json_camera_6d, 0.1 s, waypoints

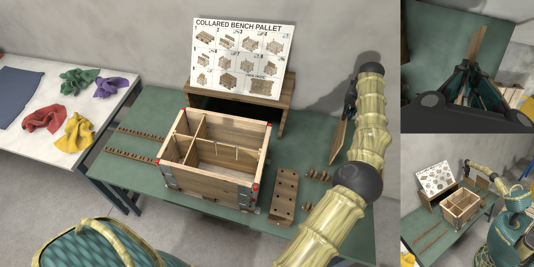R 653 -83 1084, 11 60 79, 89 29 -34, 6. Base. Camera 1062, -11 -60 -79
{"arm": {"position": [0.653, -0.083, 1.084], "rotation": [0.433, -0.745, 0.507, 0.895, 0.288, -0.341], "gripper": 0.006}, "base": [0.000, 0.000, 0.000]}

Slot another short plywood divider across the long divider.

{"arm": {"position": [0.643, -0.112, 1.044], "rotation": [0.429, -0.745, 0.512, 0.897, 0.286, -0.336], "gripper": 0.000}, "base": [0.000, 0.000, -0.001]}
